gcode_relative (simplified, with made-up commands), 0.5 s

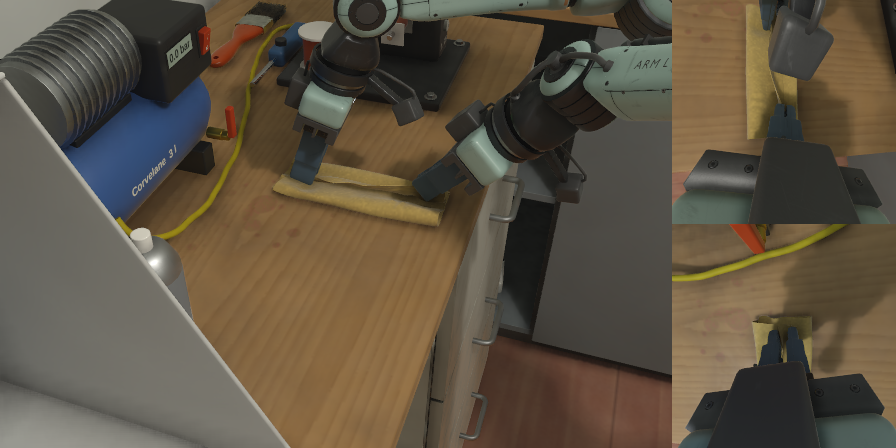R 549 -274 19, 31 1 -95, -11 -99 -5, 12. L 402 -245 27, 61 -28 -75, -41 -91 0, 2. Camera 404 461 541, 12 -77 -63, -99 -13 -2

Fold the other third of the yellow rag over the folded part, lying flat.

T1 G91 G1 X-0.2 Y-4.1 Z0.9 A0.1 B0.0 C0.0 S6.3
T2 G91 G1 X0.0 Y0.0 Z0.0 A0.0 B0.0 C0.0 S2.8
